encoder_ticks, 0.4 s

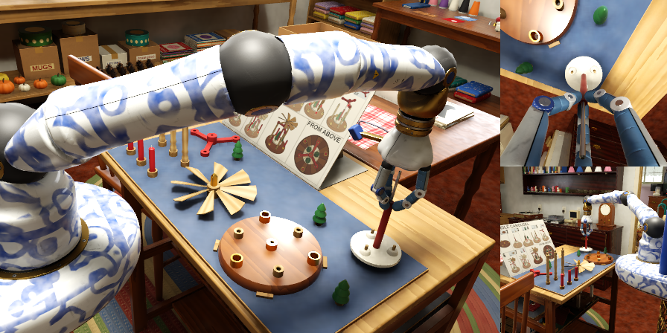R joints -139 -63 -123 57 -50 80 4, 638 -185 149, 1 0 -100, 100 0 1, 7, tips 0 -12 146, 10 5 146, -12 6 146. Torso joints 516. Base. Camera 40 -591 606, 48 70 -52, 85 -52 9
472,1328,651,2700,1484,2960,2098,7,0,-12,146,10,5,146,-12,6,146,516,0,0,2048

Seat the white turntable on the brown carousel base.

471,1342,659,2689,1490,2982,2093,12,0,6,135,-16,-9,127,14,-8,127,516,0,0,2048
